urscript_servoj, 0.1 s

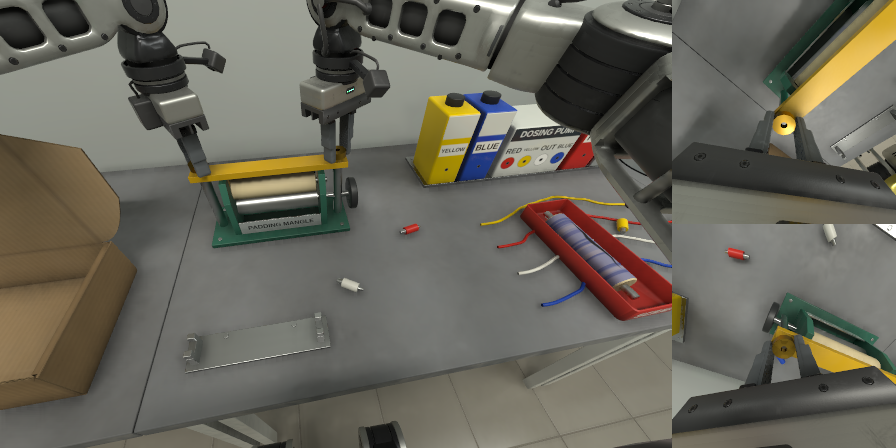R joints 99 15 -90 66 -83 96 11, 535 -72 154, 0 0 -100, -64 77 0, 29. L joints 102 30 -94 76 100 -95 -11, 527 164 154, 0 0 -100, -83 -55 0, 28. Torso joints 329. Base. Head -8 46. Camera 121 -11 402, 69 -10 -72, -14 -99 0
servoj([1.7334, 0.2652, -1.5642, 1.1450, -1.4462, 1.6806, 0.1967]) # right
rq_move(187) # right
servoj([1.7859, 0.5270, -1.6456, 1.3239, 1.7406, -1.6511, -0.1905]) # left
rq_move(189) # left
set_torso([0.329])
set_base([0.000, 0.000, 0.0000])
set_head([-0.1384, 0.8028])

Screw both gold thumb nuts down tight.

servoj([1.7504, 0.2659, -1.5774, 1.1474, -1.4281, 1.6778, 0.7261]) # right
rq_move(223) # right
servoj([1.7818, 0.5271, -1.6261, 1.3220, 1.7318, -1.6661, -0.7211]) # left
rq_move(222) # left
